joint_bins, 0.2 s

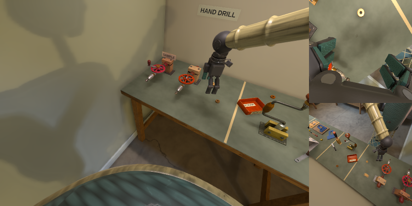R joints 128 12 46 95 -50 -61 -55, 748 37 931, 0 -2 -100, -92 -38 1, 112. Torso joints 540. Base. Camera 121 37 1388, 60 32 -73, 47 -88 0

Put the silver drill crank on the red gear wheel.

137 134 119 141 131 134 154 163 128 128 128 128
